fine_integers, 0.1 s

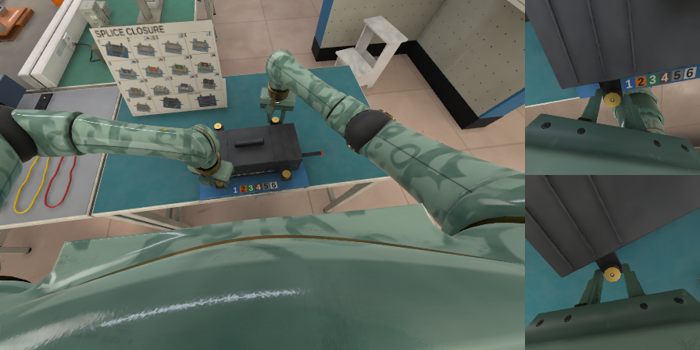R 560 -104 88, 1 1 -100, 22 97 1, 35. L 327 109 87, 0 -1 -100, -38 -92 1, 35. Base. Camera 105 -6 614, 40 -4 -92, -10 -99 0
55971,-10416,8777,3543,31115,125,3493,32663,10912,8697,30757,-6094,58,3514,0,0,0

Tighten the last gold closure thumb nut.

56011,-10449,8783,-4600,30967,144,3493,32558,10897,8659,31305,2213,87,3513,-2,10,-4
